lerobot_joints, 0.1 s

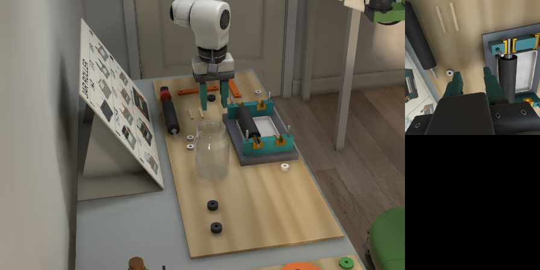R joints 48 95 -96 104 -86 83 -40, 768 36 96, -1 0 -100, -100 -9 1, 40. Torso joints 332. Base. Camera 884 1283 796, -6 -84 -54, -100 8 -3
{"j1.pos": 47.8, "j2.pos": 94.6, "j3.pos": -96.3, "j4.pos": 103.5, "j5.pos": -86.4, "j6.pos": 82.9, "j7.pos": -39.7, "grip.pos": 43, "t1.pos": 331.6, "forward.pos": 0.0, "left.pos": 0.0, "turn_left.pos": 0.0}

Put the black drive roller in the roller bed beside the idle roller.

{"j1.pos": 47.4, "j2.pos": 93.5, "j3.pos": -97.1, "j4.pos": 94.1, "j5.pos": -86.9, "j6.pos": 82.5, "j7.pos": -48.7, "grip.pos": 43, "t1.pos": 331.6, "forward.pos": 0.2, "left.pos": 0.2, "turn_left.pos": 0.0}
